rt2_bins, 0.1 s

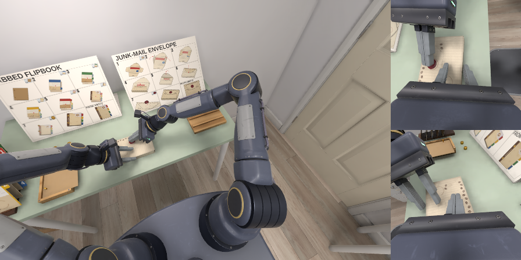R 522 81 47, 16 80 -57, 98 -19 0, 0. L 453 100 35, 19 -62 -77, -97 0 -24, 36. Base. Camera 40 -28 702, 52 -22 -82, -39 -92 0

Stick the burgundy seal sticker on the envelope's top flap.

0 128 128 127 128 128 128 244 128 128 128 128 128 128 171 128 128 128
